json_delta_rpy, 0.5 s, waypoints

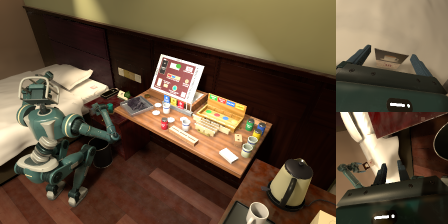R 445 -87 79, 34 76 -55, -21 -51 -83, 30. L 510 588 171, -31 66 -69, 90 43 0, 110. Base. Camera -946 -1268 1239, 78 24 -57, 30 -95 0

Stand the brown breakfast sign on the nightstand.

{"left": {"position": {"x": -4.8, "y": 11.0, "z": -33.2}, "rotation": {"roll": 0.0, "pitch": -0.1, "yaw": -0.1}}, "base": {"forward": 0.0, "left": 0.2, "turn_left": 0.0}}
